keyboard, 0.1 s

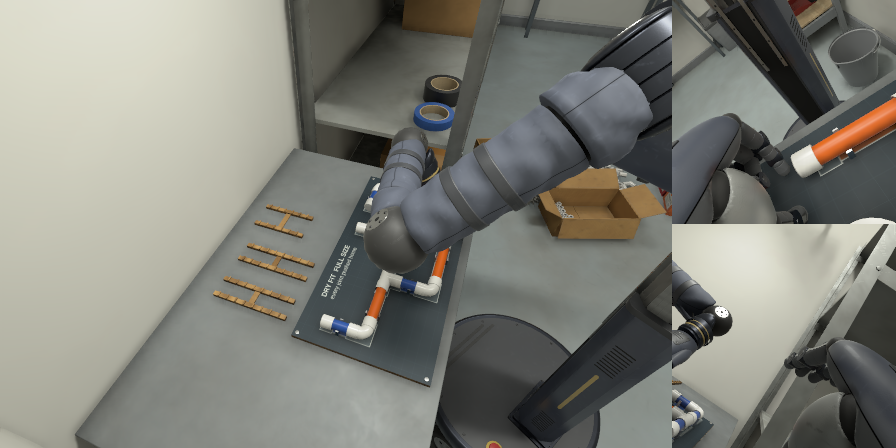R 466 549 736, -86 50 11, -50 -86 6, 96, tips 15 -12 123, 21 106 124, 4 106 125, -13 107 122, -28 104 102. L 228 669 590, -3 100 -8, -93 0 36, 18, tips 15 -24 124, 15 -70 125, 6 -43 74, -10 -40 66, -21 -39 60. Camera 700, -1 73 68, 100 1 0

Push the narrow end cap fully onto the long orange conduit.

L> a2 s1 k2 j1
